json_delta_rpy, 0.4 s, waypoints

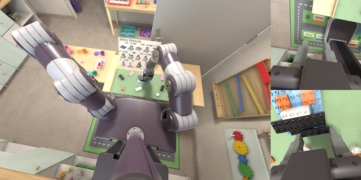R 449 -37 89, 0 -1 -100, -2 -100 1, 63. L 232 389 208, 0 0 -100, 0 -100 0, 36. Base. Camera -3 11 898, 36 6 -93, 16 -99 0

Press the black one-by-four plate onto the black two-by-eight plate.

{"right": {"position": {"x": -6.4, "y": 36.4, "z": -2.2}, "rotation": {"roll": 0.5, "pitch": 0.1, "yaw": 0.0}, "grip": 0.57}, "left": {"position": {"x": 0.1, "y": -0.1, "z": 0.0}}}
